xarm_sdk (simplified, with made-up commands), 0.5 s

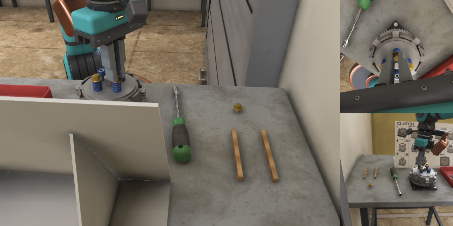R 580 200 114, 0 0 -100, 78 -63 0, 9. Camera 1064 285 391, -79 2 -61, 3 100 0
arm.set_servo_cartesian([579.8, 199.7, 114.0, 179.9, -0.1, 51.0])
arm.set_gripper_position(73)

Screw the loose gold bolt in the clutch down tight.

arm.set_servo_cartesian([580.0, 199.7, 113.8, 180.0, 0.0, 50.2])
arm.set_gripper_position(189)
